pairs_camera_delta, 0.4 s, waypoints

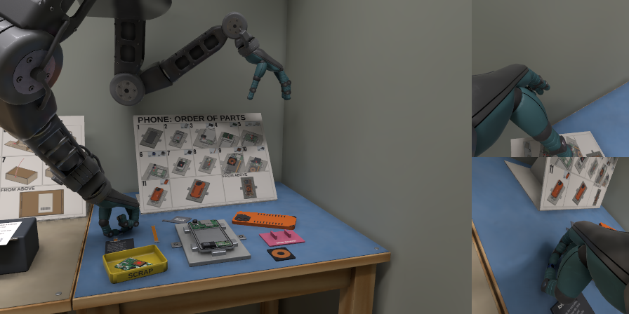R -280 192 904, 1 97 24, 61 -20 77, 0, tips 18 34 106, 19 56 108, 6 43 69, -10 40 61. L 99 -181 1092, -1 98 20, -95 5 -30, 96, tips 15 12 123, 21 -106 124, 4 -106 125, -13 -107 122. Base. Camera 368, 1 -98 -20

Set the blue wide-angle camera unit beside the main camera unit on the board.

R: position x=+21 y=-35 z=-7 rotation rx=+0.1 ry=+0.7 rz=-0.3 grip=+1 thumb thumb_x=+0 thumb_y=+6 thumb_z=-2 index index_x=+1 index_y=-7 index_z=-4 middle middle_x=+0 middle_y=+0 middle_z=-5 ring ring_x=+0 ring_y=+1 ring_z=-3 | L: position x=+0 y=+0 z=+0 | base forward=+0 left=+0 turn_left=+0.0
